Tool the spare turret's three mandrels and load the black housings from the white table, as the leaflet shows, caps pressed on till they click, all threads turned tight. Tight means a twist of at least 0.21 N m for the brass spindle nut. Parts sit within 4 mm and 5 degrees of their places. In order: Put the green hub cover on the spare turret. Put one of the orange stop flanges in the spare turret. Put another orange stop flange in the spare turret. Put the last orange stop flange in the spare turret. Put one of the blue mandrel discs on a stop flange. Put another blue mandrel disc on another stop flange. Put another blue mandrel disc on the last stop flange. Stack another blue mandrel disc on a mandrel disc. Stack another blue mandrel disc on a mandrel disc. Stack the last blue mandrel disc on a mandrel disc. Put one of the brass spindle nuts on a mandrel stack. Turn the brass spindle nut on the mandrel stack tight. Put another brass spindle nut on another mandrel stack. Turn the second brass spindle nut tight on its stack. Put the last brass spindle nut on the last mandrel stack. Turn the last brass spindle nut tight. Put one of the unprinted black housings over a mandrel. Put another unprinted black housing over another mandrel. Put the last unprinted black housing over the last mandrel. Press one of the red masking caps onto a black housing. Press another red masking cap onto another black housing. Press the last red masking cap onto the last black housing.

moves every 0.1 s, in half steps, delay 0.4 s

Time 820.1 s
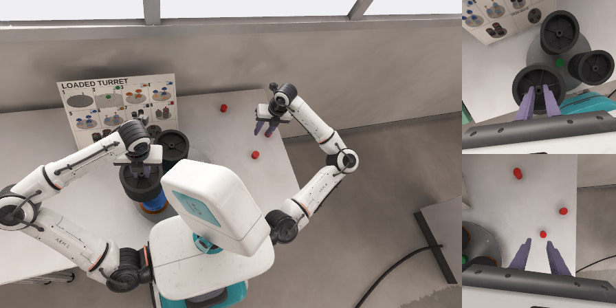C562 R586750397500600500600500503041e642702350 L478727333499600501600501508023e417678292

hold
L501516503
L501534503
L500550500
L500558500
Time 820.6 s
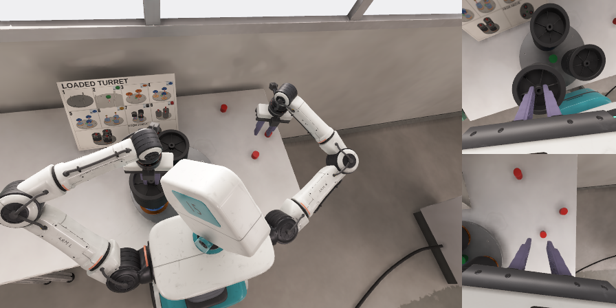C562 R586749397500600500600500503041e642701350 L484727329500600500600500508023e419675293

L500562500
L500562500e493516508
L500560500e493514506
L500556500
L500542500
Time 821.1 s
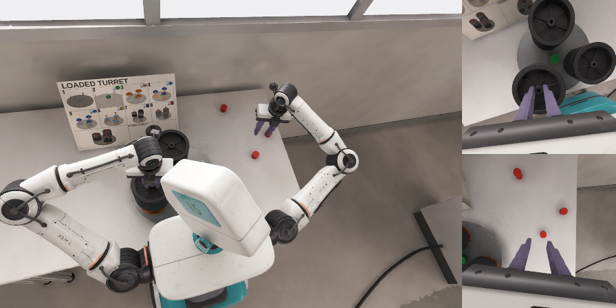C562 R586749397500600500600500503041e642702350 L484740329500600500600500508023e418679295

L501528498500500500518
L501514498
hold
hold
hold
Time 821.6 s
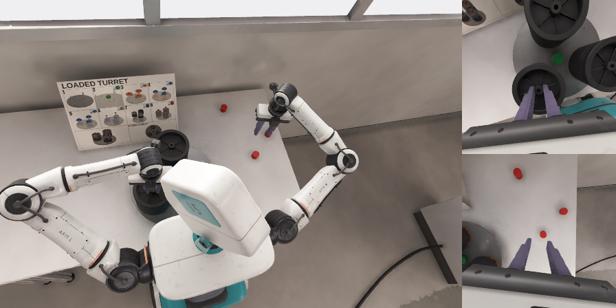C562 R586750397500600500600500503041e642702350 L484754330500600500600500508023e416684298

hold
hold
hold
R493508512503500499500 L497484501
R483516528506498500514 L490468503
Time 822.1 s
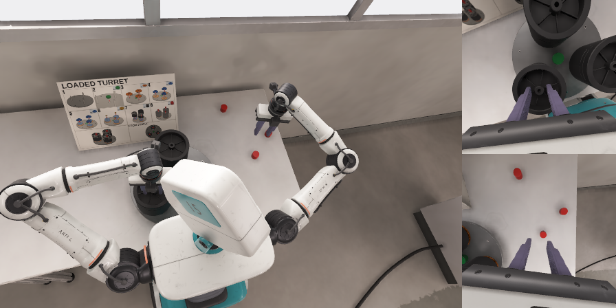C562 R586750397500600500600500503041e642702350 L484755329500600500600500508041e416685298

R471528549508498501500e478498520 L469454510
R462538567511500500500e466496528 L447448517
R457544576513498499500e460502532 L425462524
R456546580515498501500e458508533 L411482527
R456546580516498502500e456510533 L405500527
R455546582516498502500 L404508529
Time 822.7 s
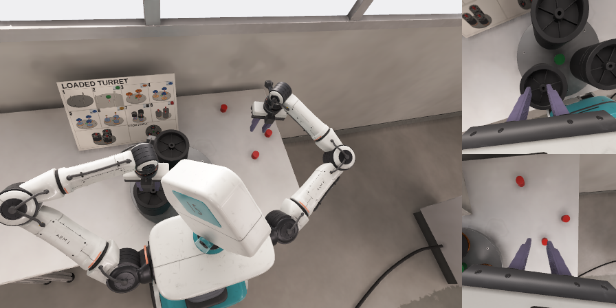C562 R582754405500600504600500504041e639701353 L479748331500600500600500508041e414684295

R456546580516498502500 L404512529
R456546580516498502500 L404512529e481524472
R456544580516498502500 L404514529
R455544582516500502500 L406512529
R456544580516500502500 L406514529
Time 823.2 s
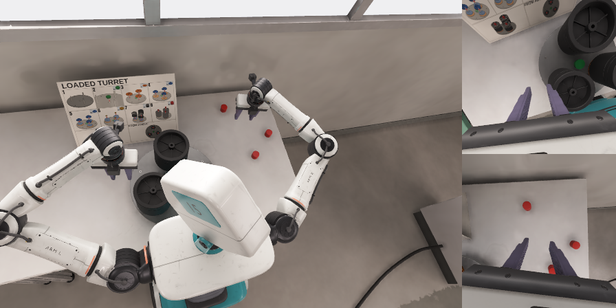C562 R570766426499599517600500506055e626703362 L455745338501600500600499508041e405692284

R458542574515498501500 L411512527
R469532557513498500500 L433508520
R480520537 L457506514
R491508520506500500500 L480502508
hold
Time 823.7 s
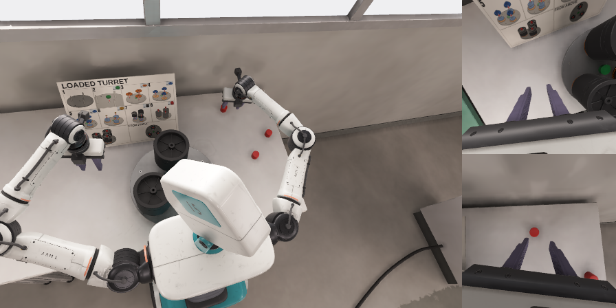C562 R557779447498596530600500507055e610709370 L429748345501600500600499508041e401699278

hold
hold
R500514500
R500528500
R501544498
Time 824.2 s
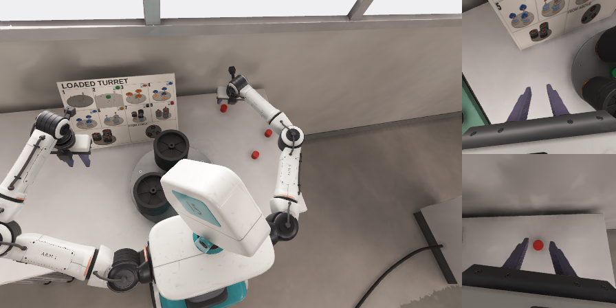C562 R553782454498594535600500508055e602713372 L421749348500600500600500508041e400701278

R501548498
R500540500
R502526501
R500514500
hold
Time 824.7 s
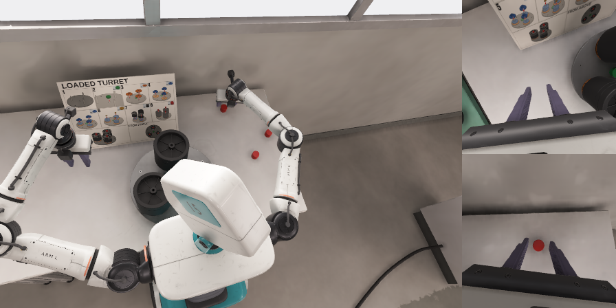C562 R553789454498594535600500508055e602716373 L421749348500600500600500508041e400701278

hold
R500498500500500500460
R500498500500500500460
R500500500500500500460
hold
R500500500
R500500500500500500461
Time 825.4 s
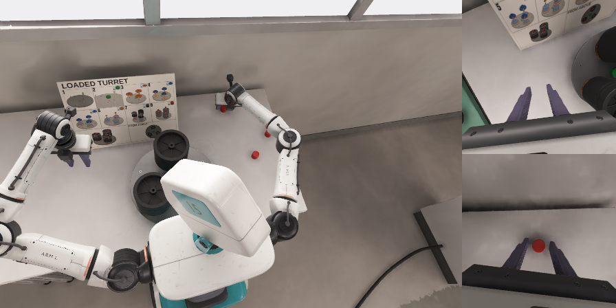C562 R554794454498594535600500508055e601719373 L421749348500600500600500508041e400701278

hold
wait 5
R498482499
R496464494
R482446474
R466440453
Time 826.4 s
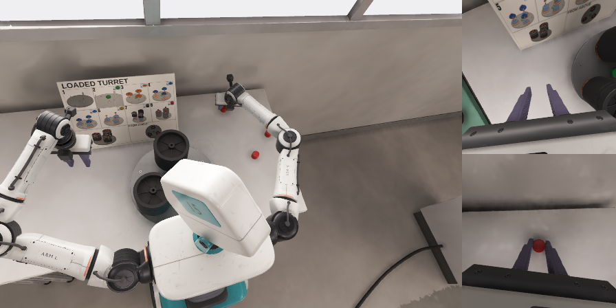C562 R554794454498594535600500508032e601719373 L421749348500600500600500508041e400701278

R454440438
R447448429e500458494
R446452427 Le503492499
R446452427
R444450426
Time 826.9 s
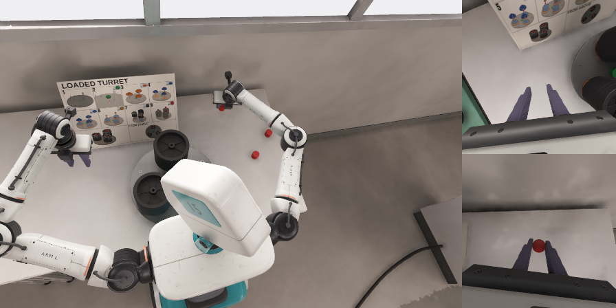C562 R548782447498594535600500508032e604713372 L421749348500600500600500508041e400701278

R444452426
R443452428
R445452429
R446452427
R446452427
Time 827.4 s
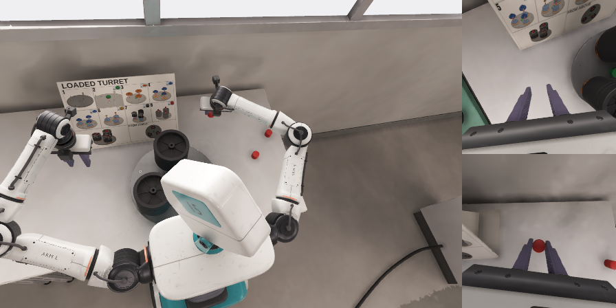C562 R534769427498594535600500508032e603702370 L421749348500600500600500508041e401700277

R444452426
R445450429
R445452429e455462483
R444452426e452462480
R444454426e448466479
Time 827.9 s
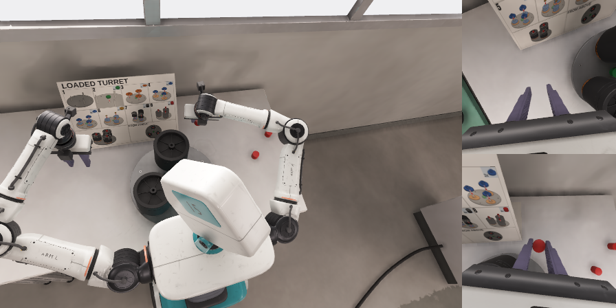C562 R519755407498594535600500508032e595694368 L421749348500600500600500508041e401700277

R444462426e446472478
R450486435e451482482
R459510444
R475526465
R487532484
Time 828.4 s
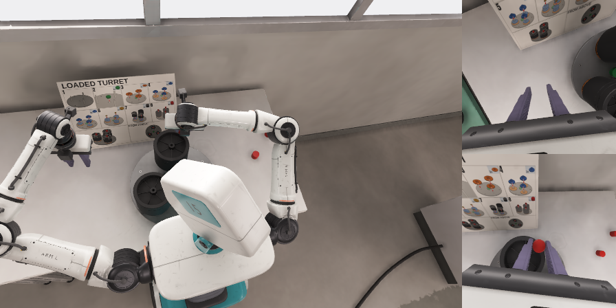C562 R504742387498594535600499508032e582684364 L421749348500600500600500508041e401700277

R495522496
hold
hold
R502500501
R502504501
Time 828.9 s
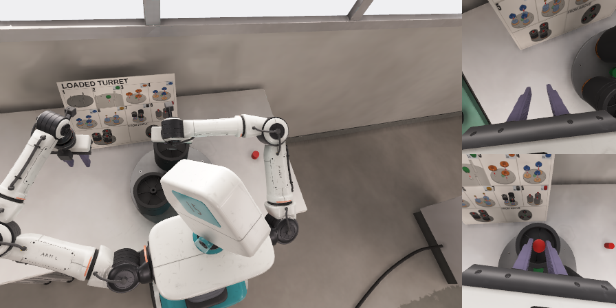C562 R496746376498594535600500508032e572682361 L421749348500600500600500508041e401700277

R501514503
R501524503
R501528503
R500528500
R500528500
R500526500
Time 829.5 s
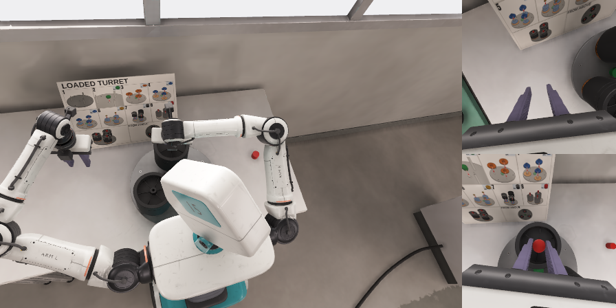C562 R496748377498594535600500508032e572683362 L421749348500600500600500508041e401700277

R501526498
hold
hold
hold
R500510500
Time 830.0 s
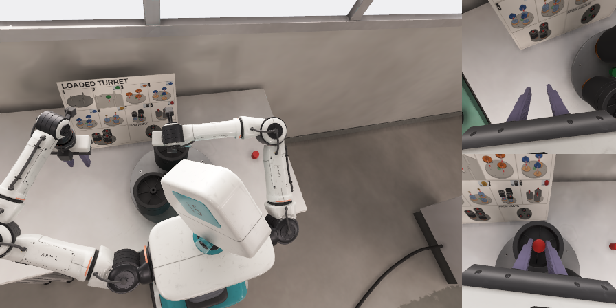C562 R496752377497593536600500508032e572685363 L421749347500600501600500508041e401700277

R500496500
R501492498
hold
hold
R500496500
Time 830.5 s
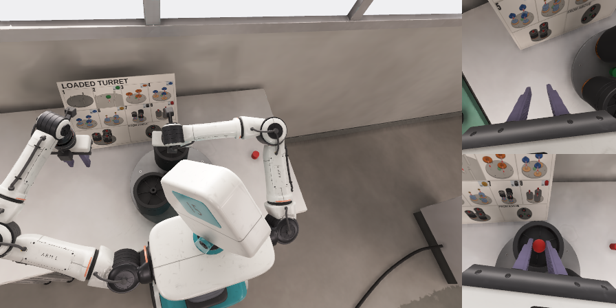C562 R496753377497593536600500508032e572685363 L421750348500600500600500508041e401700277

hold
R500502500
R500506500500500500518
R500506500
hold
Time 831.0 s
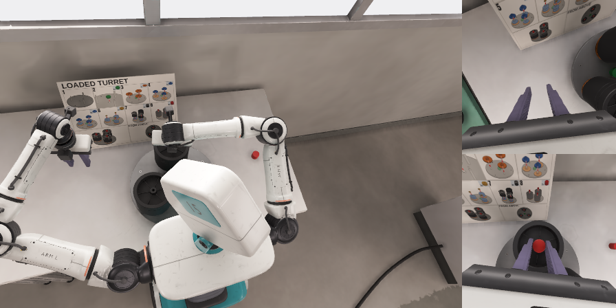C562 R496752377498594535600500508032e572685363 L421749348500600500600500508041e401700277

hold
hold
hold
hold
hold
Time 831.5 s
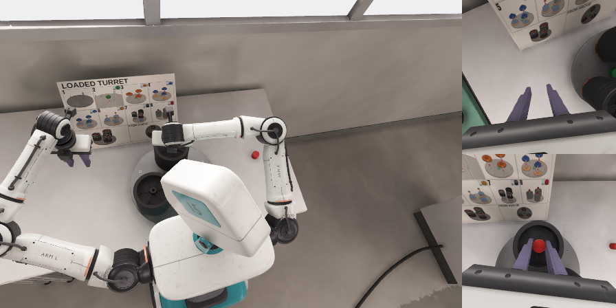C562 R496752377497594535600500508041e572686363 L421749348500600500600500508041e401700277

R504482501
R510462502498500499500
R530448505496500500500
R554452509494500500506
R580476514492500499500
R596506516490500498500e595508509
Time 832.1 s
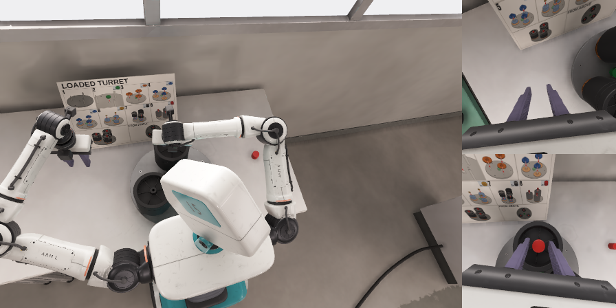C562 R497750377498594534600500508050e572685363 L421749348500600500600500508041e401700277

R601528516489500500500
R599540515490500498500
R599548515488500498500
R596550516488500498500
R594550516490500498500
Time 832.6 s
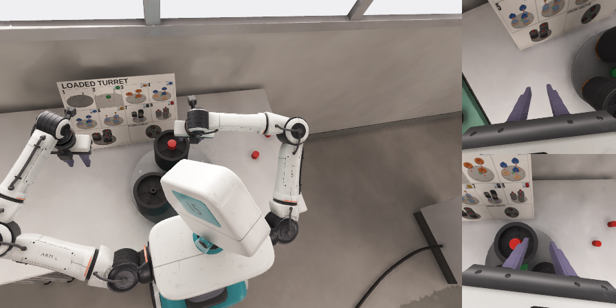C562 R516744380497596528600501508056e590684364 L421750348500600500600500508041e401700277

R595550514491500497500e582536481
R594550516491500497500e577534475
R594550516490502498500e574538472
R594550516488502498500
R594550516490500498500
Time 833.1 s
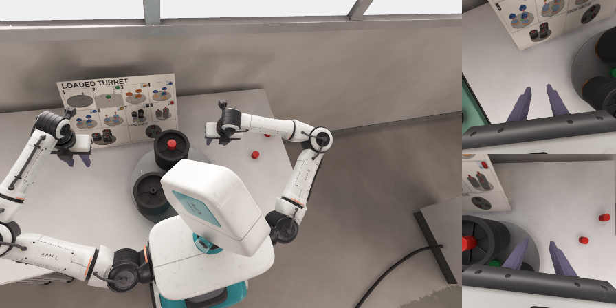C562 R542757385498598518600501509056e616695364 L421749348500600500600500508041e401700277

R594550516490500498500
R597550514490500498500
R594548516490500498500
R589546514492500497500
R571536511494500498500
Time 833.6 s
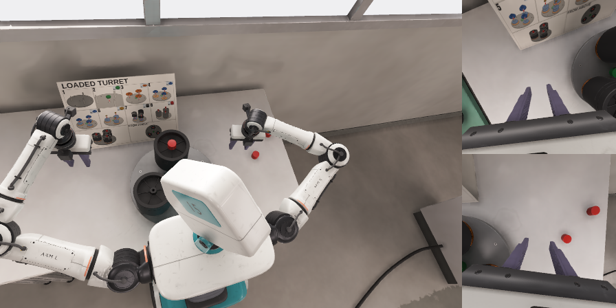C562 R568771389499600509600501508056e637705356 L421749348500600500600500508041e401700277

R546524508494500498500
R522512504
hold
hold
hold
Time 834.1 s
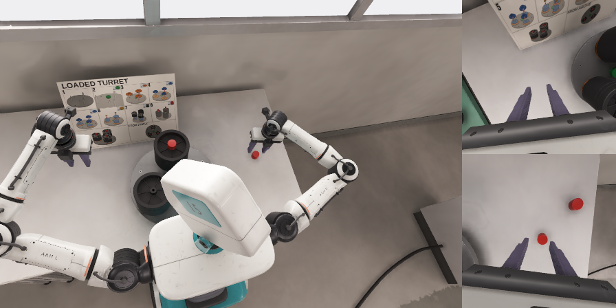C562 R591783393499600500600501508056e649714345 L421749348500600500600500508041e401700277

R499524502
R497548501e499506502
R500554500e499506502
R500544500e499506502
R500526500
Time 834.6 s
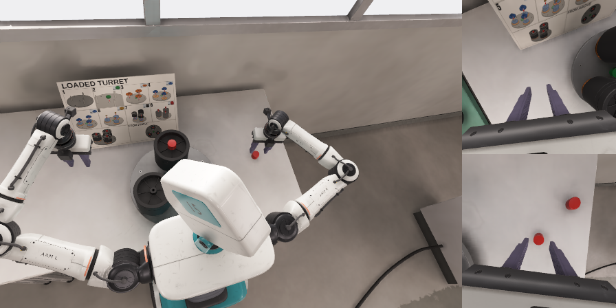C562 R592784393500600500600500508056e650715345 L421749348500600500600500508041e401700277

hold
hold
R500500500500500500460
R500500500500500500460
R500500500500500500460
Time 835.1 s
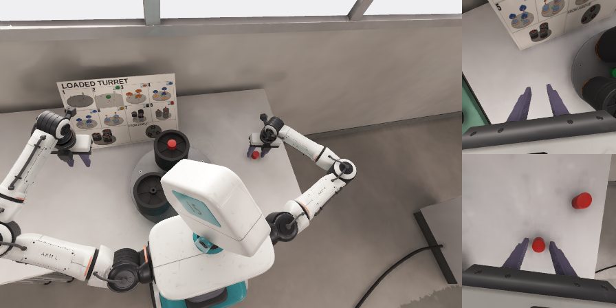C562 R592795393500600500600500508056e649717346 L421749348500600500600500508041e401700277

hold
R500500500500500500460
R500500500500500500468
hold
hold
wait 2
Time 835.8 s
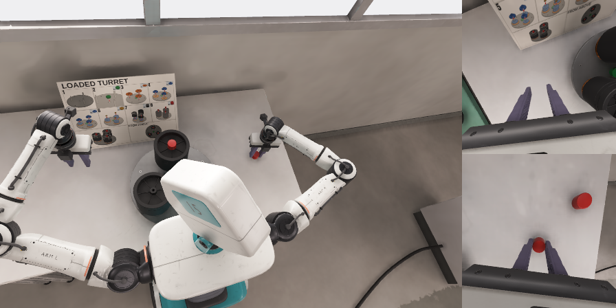C562 R592795393500600500600500508032e649717346 L421749348500600500600500508041e401700277

R498482499
R497462497
R489436490
R477418481
R462416469
R451422461
R441430453
R436438449e473466522
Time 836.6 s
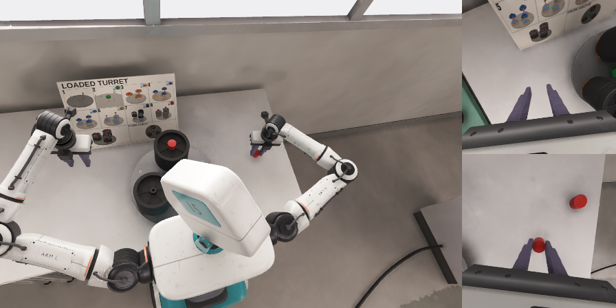C562 R591787392500600500600500508032e649715345 L421749348500600500600500508041e401700277

R433446445e468460522
R429452444e463460525
R428454441499500502500e456460526
R428454441e452458525
R427454443
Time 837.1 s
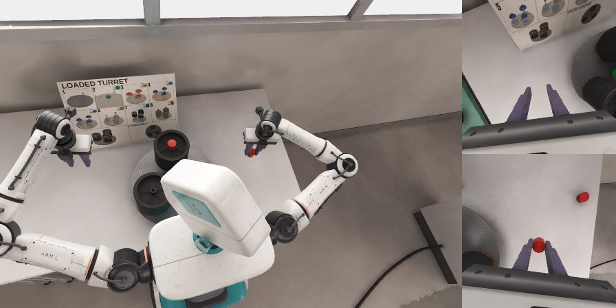C562 R577766381500600500600499508032e645707349 L421749348500600500600500508041e401700277

R426456441
R426454441
R428454441e431448513
R425458443e427446507
R425466443e424454504
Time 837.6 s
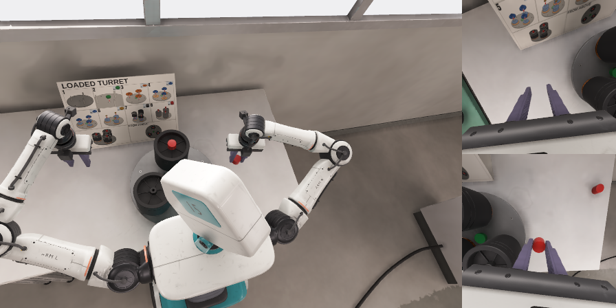C562 R558753365500600501600500508032e632696356 L421749348500600500600500508041e401700277

R433488445e430468504
R444512454
R465528472
R484532490
R496522499
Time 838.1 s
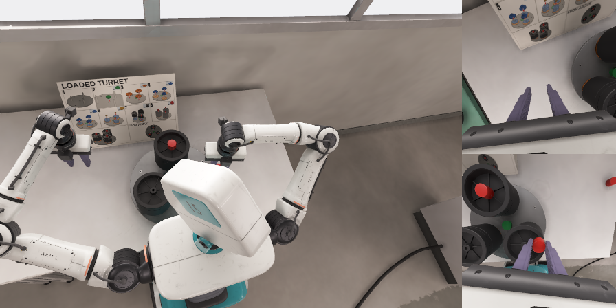C562 R538742349501600500600499508032e612682359 L421750348500600500600500508041e401700277

R500508500
hold
hold
R501514503
R503526503
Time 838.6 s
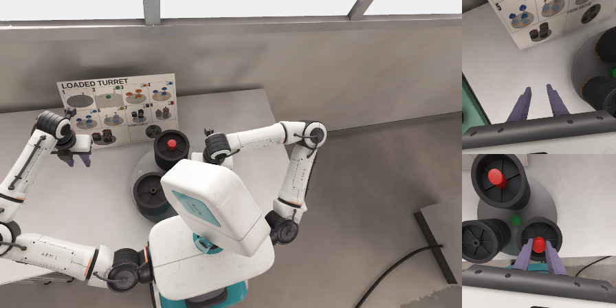C562 R530747342500600500600500508032e602681361 L421749348500600500600500508041e401700277

R501530503
R500526500
R501526498
R500528500e497504501
R500528500e497504503
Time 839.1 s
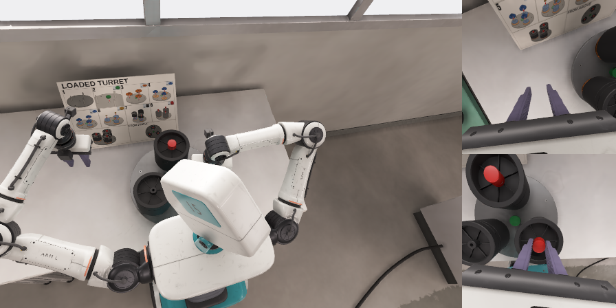C562 R530751342500600500600500508032e603682362 L421749348500600500600500508041e401700277

hold
hold
hold
R500502500
R500492500
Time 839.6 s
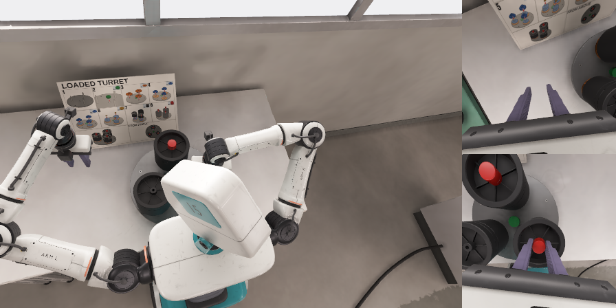C562 R530754342500600500600500508032e602683362 L421749348500600500600500508041e401700277

R500490500500500500500
hold
hold
hold
R500502500
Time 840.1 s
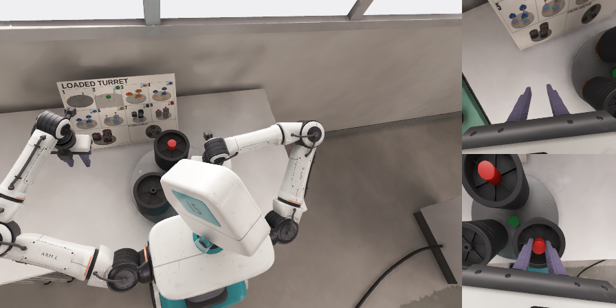C562 R530754342500600500600500508032e602683362 L421750348500600500600500508041e401700277

R500506500500500500518
hold
R500502500
hold
hold
hold
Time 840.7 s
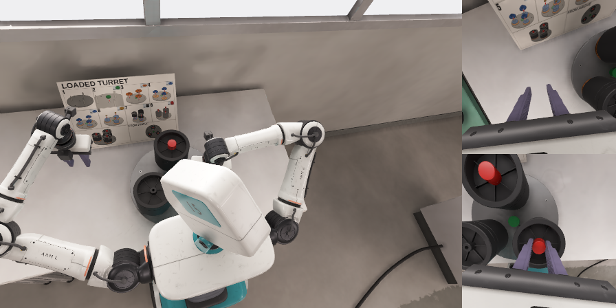C562 R530754342500600500600500508032e602683363 L421749348500600500600500508041e401700277

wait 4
R502500501
hold
hold
hold
R501482503
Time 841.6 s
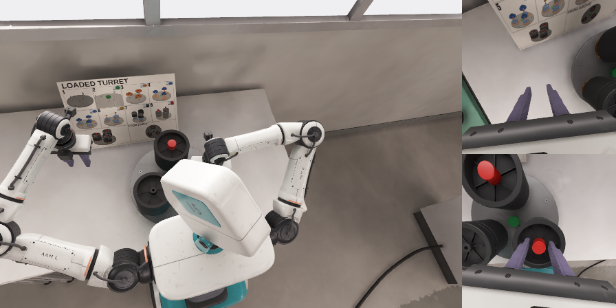C562 R530755342500600500600500508050e602683363 L421749348500600500600500508041e401700277

R508462507
R525450524500502500500
R544452544500504500506
R560476563500506500500e567516486
R572504571e573530486
R575524574501506498500e572542488
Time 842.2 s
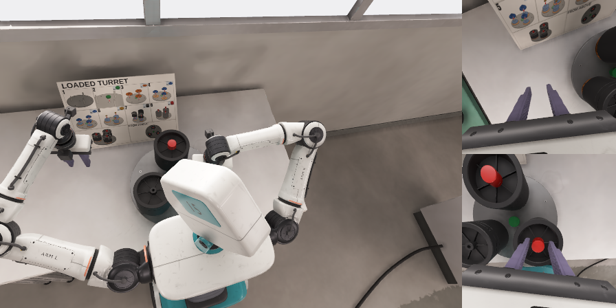C562 R531751343500600500600500508050e604682362 L421749348500600500600500508041e401700277

R573536574501506498500e566544488
R573540574501506498500
R571542573501506498500
R571542573503506499500
R571542573503506499500
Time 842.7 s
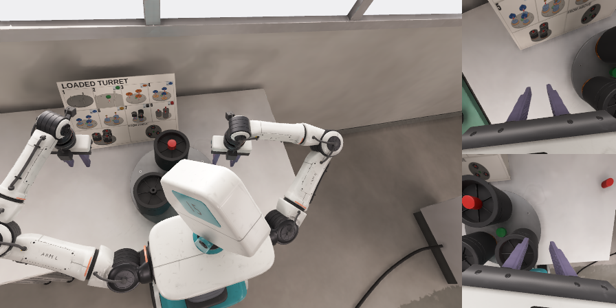C562 R547747360499600500600501503056e622689358 L421749348500600500600500508041e401700277

R572542571
R571542573501504498500e530526483
R571542573501506498500e525520484
R571540573503506499500
R571540573502506501500
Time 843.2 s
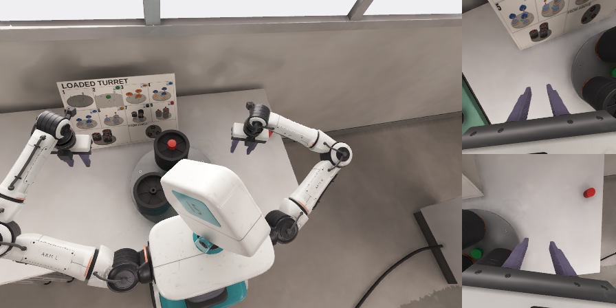C562 R567758380500600500600500498056e637701354 L421749348500600500600500508041e401700277

R571542573502506501500
R571542573503506499500
R571540573503506499500
R569540574503506499500
R566540571e483506517
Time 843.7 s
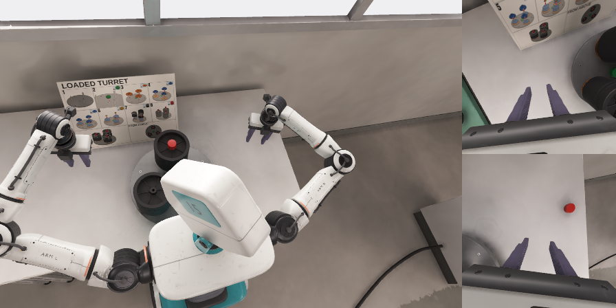C562 R586769400500600499600500493056e643708351 L421749348500600500600500508041e401700277

R550530555503504499500
R533518538
R514508520
hold
hold
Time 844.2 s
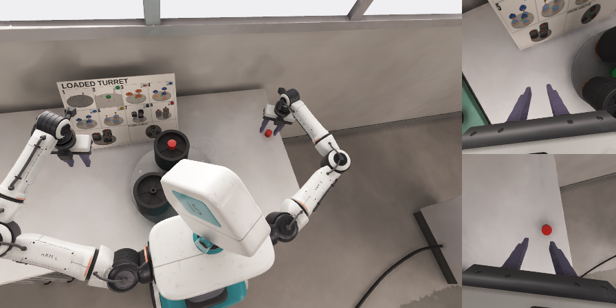C562 R606781419500600499599500488056e641712353 L421749348500600500600500508041e401700277

R499500502
R499502502
R499514502
R497526501
R500542500
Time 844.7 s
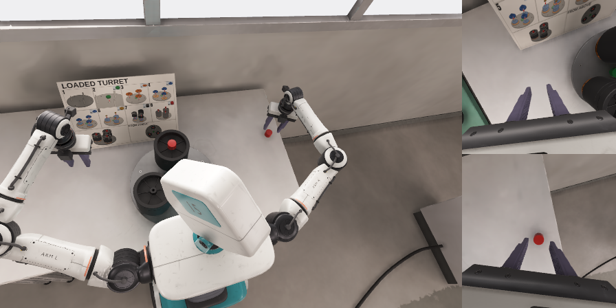C562 R610783424500600500599500487056e639713355 L421749348500600500600500508041e401700277

R500550500
R500542500
R500526500
R500512500
hold
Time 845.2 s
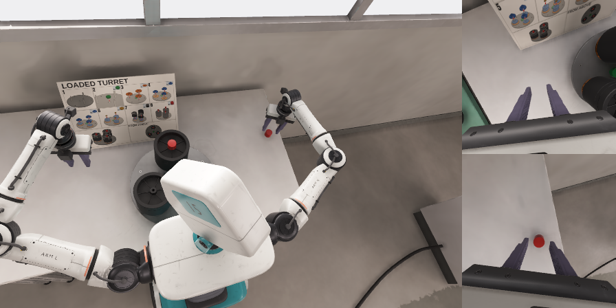C562 R610789424500600500599500487056e639715355 L421749348500600500600500508041e401700277

hold
R498500499500500500460
R498500499500500500460
R500500500500500500460
hold
R500500500500500500460
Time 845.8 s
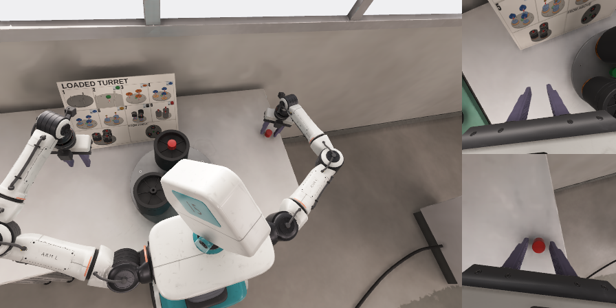C562 R610795425500600500599500487056e639717356 L421749348500600500600500508041e401700277

R500500500500500500490
R500500500500500500490
R500500500500500500490
hold
hold
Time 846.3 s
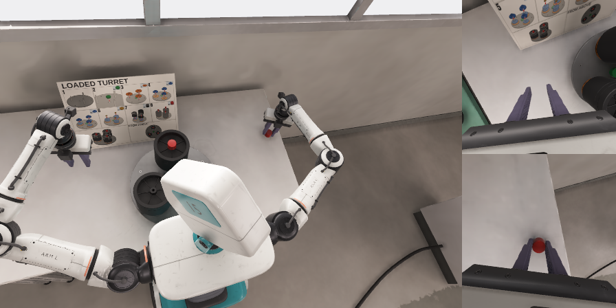C562 R610795424500600500599500487032e639717356 L421749348500600500600500508041e401700277

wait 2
R500482500
R495460496
R478436484
R460424468
R443430458
R429444448e500474496
R421456441e496474499
R418460440
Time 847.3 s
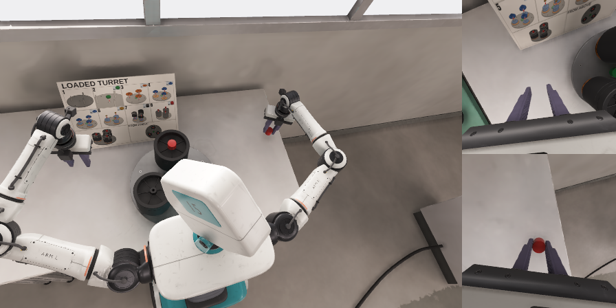C562 R607785422500600501599500487032e640715355 L421749348500600500600500508041e401700277

R418462440
R418464438
R418464440
R418462440
R418464440e464468517
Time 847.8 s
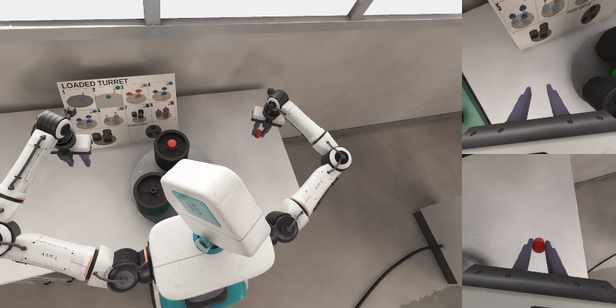C562 R587771407501600501599499487032e640708353 L421749348500600500600500508041e401700277

R418464440e460464517
R418462440e454468519
R418462440e448468519
R420464441e444468518
R420464441e439464514
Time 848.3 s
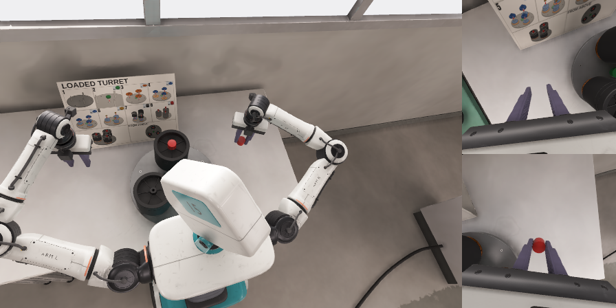C562 R565761390501600501599499487032e633702357 L421750348500600500600500508041e401700277

R418462440e434462512
R418462440e431462509
R418462440e427462503
R418464440e424464498
R418464440e421466494
